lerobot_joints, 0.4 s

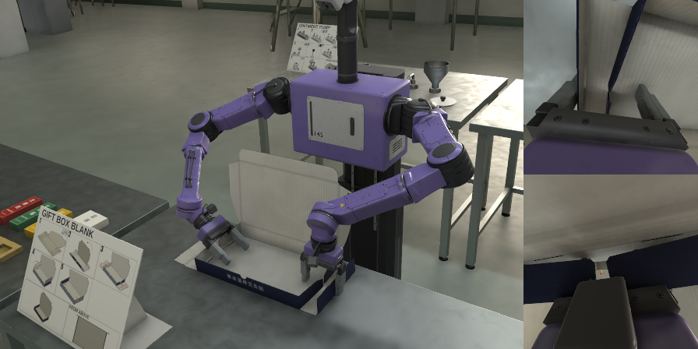R joints 56 57 96 90 -30 -57 103, 477 -141 820, -2 83 -56, -100 -3 0, 80. L joints 92 43 64 105 -74 -73 -94, 464 158 818, 1 -6 -100, 5 -100 6, 94. Torso joints 760. Base. Camera 1509 855 1776, -69 -58 -44, -61 79 -8
{"right_j1.pos": 55.6, "right_j2.pos": 57.0, "right_j3.pos": 95.6, "right_j4.pos": 90.3, "right_j5.pos": -30.2, "right_j6.pos": -57.5, "right_j7.pos": 103.2, "right_grip.pos": 85, "left_j1.pos": 91.6, "left_j2.pos": 43.1, "left_j3.pos": 63.5, "left_j4.pos": 104.9, "left_j5.pos": -74.0, "left_j6.pos": -73.0, "left_j7.pos": -94.5, "left_grip.pos": 100, "t1.pos": 759.5, "forward.pos": 0.0, "left.pos": 0.0, "turn_left.pos": 0.0}

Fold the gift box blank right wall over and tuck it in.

{"right_j1.pos": 55.4, "right_j2.pos": 56.3, "right_j3.pos": 95.0, "right_j4.pos": 89.2, "right_j5.pos": -31.1, "right_j6.pos": -57.5, "right_j7.pos": 103.1, "right_grip.pos": 85, "left_j1.pos": 86.6, "left_j2.pos": 56.8, "left_j3.pos": 71.7, "left_j4.pos": 108.1, "left_j5.pos": -65.8, "left_j6.pos": -61.0, "left_j7.pos": -115.6, "left_grip.pos": 100, "t1.pos": 758.1, "forward.pos": 0.0, "left.pos": 0.0, "turn_left.pos": 0.0}
